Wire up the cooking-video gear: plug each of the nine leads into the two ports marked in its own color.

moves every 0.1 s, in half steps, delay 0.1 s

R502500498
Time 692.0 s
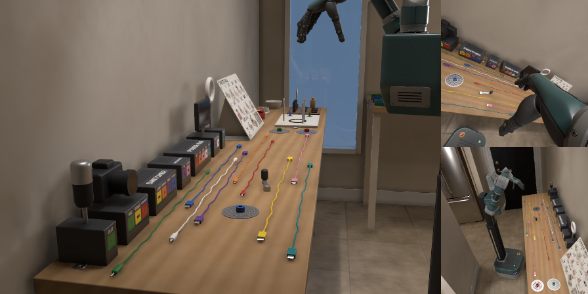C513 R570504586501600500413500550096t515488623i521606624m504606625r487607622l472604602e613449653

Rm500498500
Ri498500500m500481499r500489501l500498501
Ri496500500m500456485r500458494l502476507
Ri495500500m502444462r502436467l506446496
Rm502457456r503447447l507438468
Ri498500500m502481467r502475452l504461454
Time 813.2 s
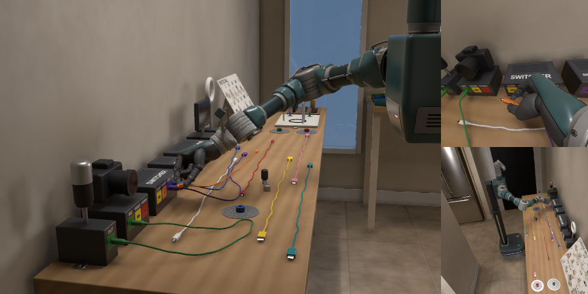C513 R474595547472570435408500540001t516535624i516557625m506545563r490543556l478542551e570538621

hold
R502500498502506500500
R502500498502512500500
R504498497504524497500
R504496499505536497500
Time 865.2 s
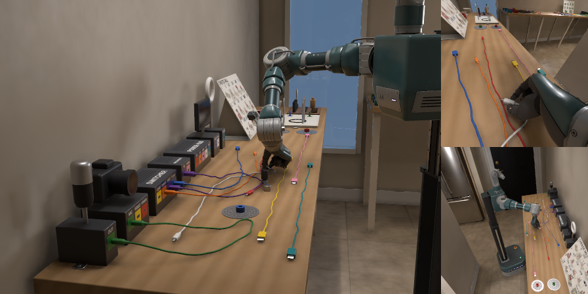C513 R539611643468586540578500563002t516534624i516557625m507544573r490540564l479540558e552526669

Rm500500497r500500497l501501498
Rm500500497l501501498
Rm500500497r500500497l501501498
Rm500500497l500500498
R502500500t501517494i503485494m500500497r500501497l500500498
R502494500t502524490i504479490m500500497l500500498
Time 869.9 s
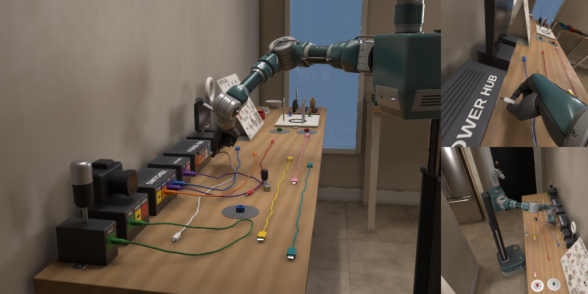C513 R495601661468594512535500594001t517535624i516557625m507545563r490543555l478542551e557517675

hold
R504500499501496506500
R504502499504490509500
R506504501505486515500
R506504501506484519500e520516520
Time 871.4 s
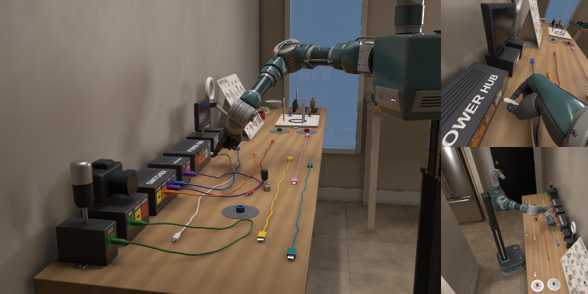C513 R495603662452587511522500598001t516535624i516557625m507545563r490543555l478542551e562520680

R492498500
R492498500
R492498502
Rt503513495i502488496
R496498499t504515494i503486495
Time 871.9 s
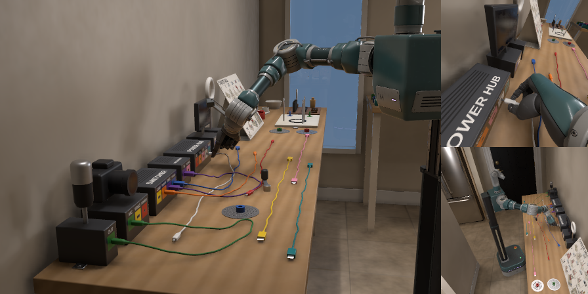C513 R493602662452587511522500598001t514536624i516558625m507545563r490543555l478542551e561520680

Rt505518493i503483493
Rt505520492i504480492
Rt505521491i504478490
R495498495500506500500t505523490i503475489
R496500489500518500500t506522491i500475488
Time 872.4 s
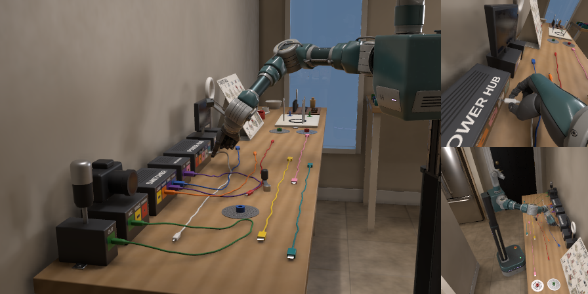C513 R493602662452587511522500598000t513537623i518558626m507545563r490543555l478542551e561520679

R498502490501516506500t508520492i504479491
R502506498505498515500t508522491i504477490
R501504506502480512500t509523490i505476489
R498498509499474496500t508523491i504475489
R491492506497484484500
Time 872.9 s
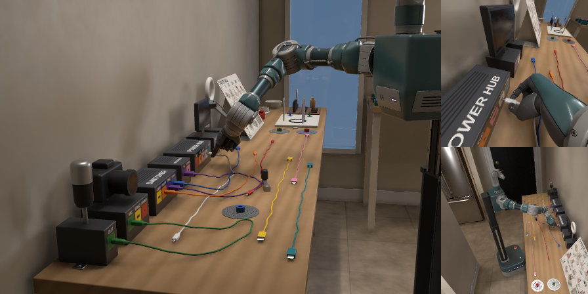C513 R493603662448585512522500598000t514537623i516558625m507545563r490543555l478542551e561521679

R489490498496504480500
R489494494498516488500
R491498494501514504500
R493504497502506512500t510523490
hold
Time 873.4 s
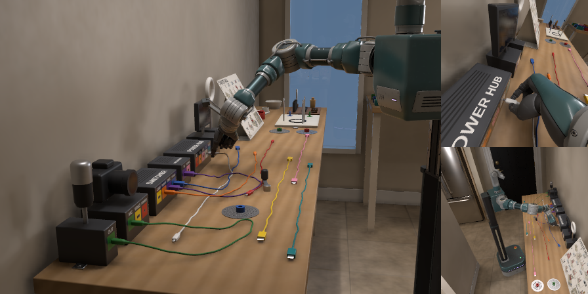C513 R492602662455588512526500597000t513537623i516558626m507545563r490543555l478542551e560520678

hold
hold
R491496496500504502500t511532483i507466481r500500501
R489496494500508502500t511535481i508464479
R487496494500510502500t512536480i509462478
R485498497500508502500
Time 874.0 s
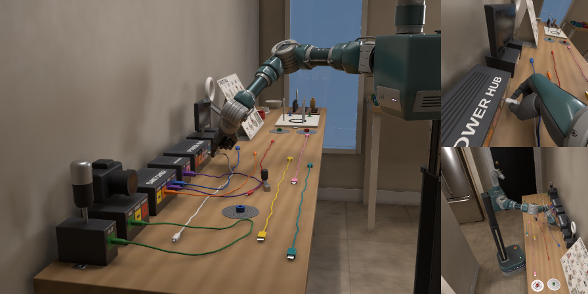C513 R492602662454587514528500596000t513538623i516558626m507545563r490543556l478542551e559520677

Rr500500499
hold
hold
R485500499498504502500
R484500499500508502500
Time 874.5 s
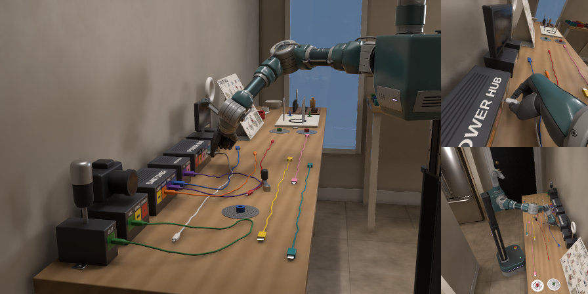C513 R491602662454587516532499595000t513539623i516558626m507545563r490543556l478542551e557521676

R481500498500510502500
R479500498500508502500t508534482i509461477
hold
hold
hold
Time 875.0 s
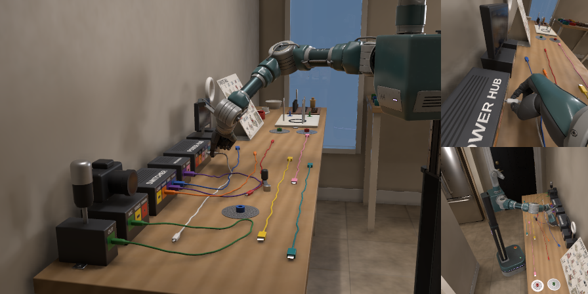C513 R490602662456588519539499592000t508541622i515560626m507545563r490543556l478542551e555521674

hold
R485498495500502502500
R480498494500504502500
R478498494500506502500
R478500494498508502500
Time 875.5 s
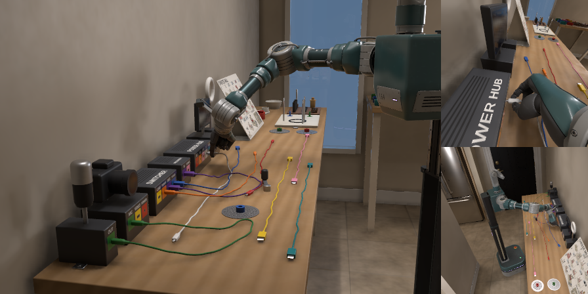C513 R489602662457588521541499591000t506543621i515561626m507545563r490543556l478542551e554521673

hold
hold
hold
R483500495500486502500
R481500496500476502500
R479498496501472504500
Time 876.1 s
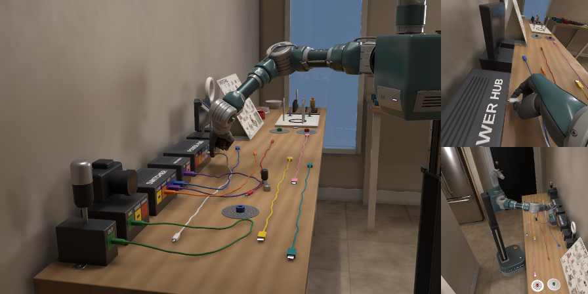C513 R489602662457588521543499590000t505545620i515562626m507545563r490543556l478542551e554522671

R475498497499476504500
R475498497499484504500t515527485
hold
hold
hold
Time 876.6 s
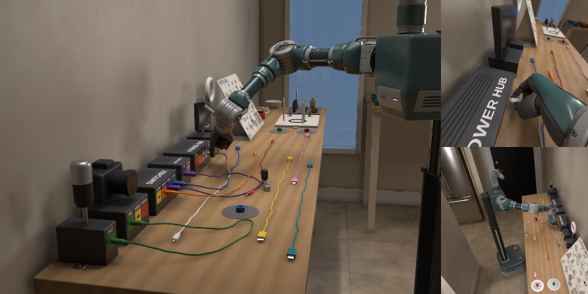C513 R488602662454588515531500595000t503546619i515562627m507545563r490543556l478542551e556521674

R490498500t508514494i504476491
R496498503t501500500i500499500
R498500502500496502500t500499500i500501500
Rt501499500i500502500
R502500500t502499500i500502500
R504498501t502498500i500502499
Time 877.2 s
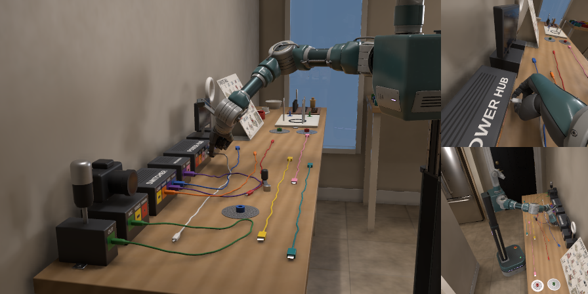C513 R487602662454587514529500596000t501543620i515565627m507545563r490543556l478542551e557521675

R506498501t506492502i500503499m500498503r500498504l500499503
R508498498t511489504i500502499m500499503
R515498495501500504500t514488504i500499499m500499507r500498507l501498506
R525498493501504506500t508494503i500497500m500500504l500499503
R531498492502506508500t503498501m500498505r500500504
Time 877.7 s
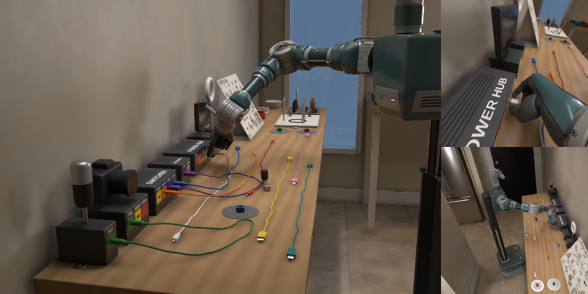C513 R488602662453587514529500596009t512532623i515567626m507544566r490541560l478540554e558521676

R531498492504506507500i500498500m499499504r500500502l500500502
R531498492504504507500r500500502l500500503
R529500490504504507500r500500502l501500502
R519498494m500501502l500500502
R509500496500502502500l501500501
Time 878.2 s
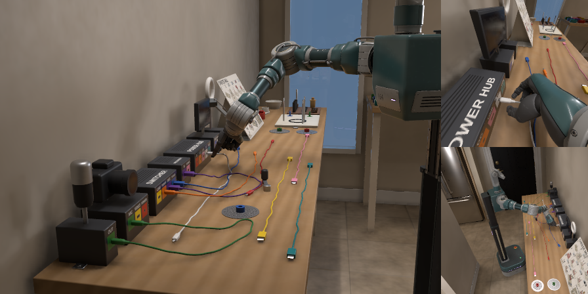C513 R495602661448583518533500594009t515530624i515564625m506542572r490541565l478539558e560522678

R502498500
Rm500501501
hold
hold
R502500500t500502500i500497500
R502502502t500505500i501495500
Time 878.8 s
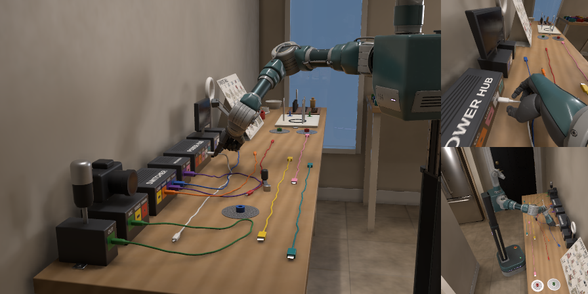C513 R496602661447583519534500594010t515530624i515564625m506544574r490541566l479539559e560522678

Ri501495500
R502500502t500504500i501495500
Rt500504500i500496500
Rt500504499i500495499
Rt502517494i503483493m500500498r500500498l500500498
